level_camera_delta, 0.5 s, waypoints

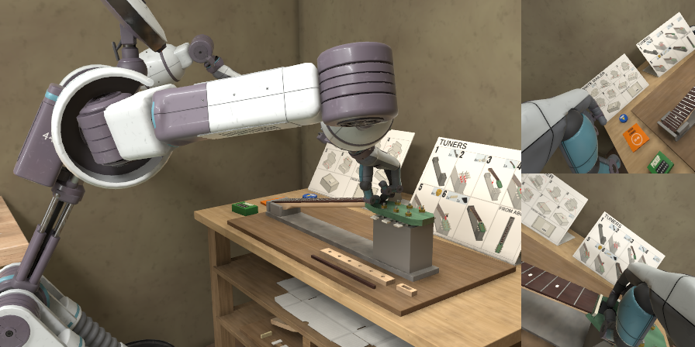R 298 400 1332, 7 100 3, 86 -8 50, 0, tips 24 43 132, 27 71 134, 8 54 92. L -81 213 1878, 1 100 0, -94 1 -35, 41, tips 21 -16 147, 22 -101 148, 9 -54 93. Base. Camera 566, -1 23 97, 100 4 0

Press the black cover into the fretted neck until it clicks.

R501511500500500500500t500503499i500499499m500499497 L500500500500501500499t500500500i500500500m500500500 B500500500
